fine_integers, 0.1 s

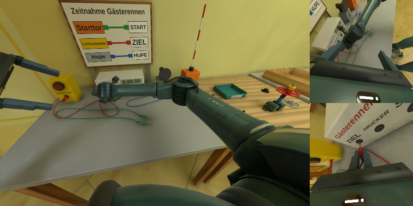R 674 49 52, 80 17 -58, -19 -84 -51, 12. L 456 146 245, 18 -78 -61, -92 9 -38, 110. Base. Camera 109 -32 395, 72 -29 -62, -38 -93 0
67444,4935,5229,-24188,5775,-11677,1242,45604,14552,24501,15286,-20137,11425,11000,0,0,0

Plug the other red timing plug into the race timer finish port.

67688,4887,5283,-24170,5724,-11637,0,45599,14534,24483,15284,-20144,11420,11000,2,7,1
